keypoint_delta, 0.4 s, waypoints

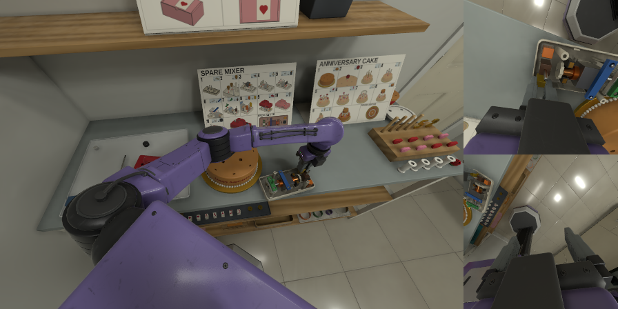R 424 249 13, 0 100 0, 86 0 -52, 94. L 285 573 338, 0 100 0, -96 0 -27, 17. Base. Head 31 55. Camera 624, 0 82 57, 100 0 0

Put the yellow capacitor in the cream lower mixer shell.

R500500500 L500501499516500505485500496 B500500500 E499500
